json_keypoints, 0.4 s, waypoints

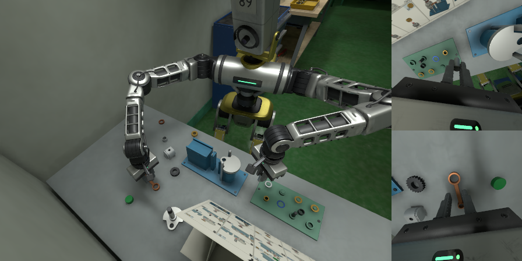R 535 -286 57, 0 0 -100, 93 -36 0, 26. L 420 142 158, 0 0 -100, -72 -70 0, 14. Base. Camera 786 74 764, -60 -29 -75, -38 92 -5
{"right": {"points": [534.1, -286.3, 177.1, 513.2, -278.0, 57.0, 555.9, -294.3, 57.2]}, "left": {"points": [419.8, 141.5, 278.4, 407.2, 130.1, 158.3, 431.8, 154.0, 158.4]}, "base": [0.0, 0.0, 0.000]}

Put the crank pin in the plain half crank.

{"right": {"points": [534.1, -286.4, 177.2, 513.2, -278.0, 57.1, 555.9, -294.3, 57.3]}, "left": {"points": [395.3, 46.9, 300.6, 387.5, 39.7, 180.6, 401.2, 54.3, 180.5]}, "base": [-0.2, 0.0, 0.000]}
